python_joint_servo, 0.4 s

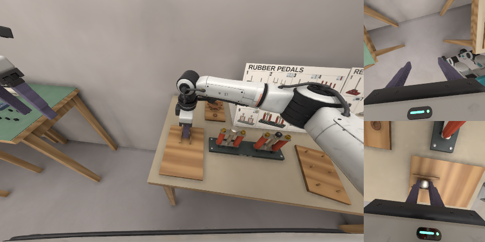R joints 82 14 -89 80 -98 88 -15, 489 -29 35, 0 0 -100, -99 14 0, 29. L joints -34 114 41 91 110 -94 4, 434 453 229, 0 0 -100, -22 -98 0, 92. Torso joints 380. Base. Head -1 48. Camera 149 -1 497, 67 -1 -75, -2 -100 0
right.servo_j([1.427, 0.239, -1.561, 1.402, -1.706, 1.527, -0.261])
right.gripper.move(0.029)
left.servo_j([-0.595, 1.992, 0.713, 1.584, 1.917, -1.633, 0.064])
left.gripper.move(0.092)
torso.move(0.380)
base.move(0.000, 0.000, 0.000)
head.move(-0.016, 0.842)

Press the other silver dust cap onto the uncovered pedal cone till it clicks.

right.servo_j([1.466, 0.265, -1.535, 1.426, -1.674, 1.567, -0.250])
right.gripper.move(0.019)
left.servo_j([-0.595, 1.993, 0.713, 1.584, 1.917, -1.633, 0.065])
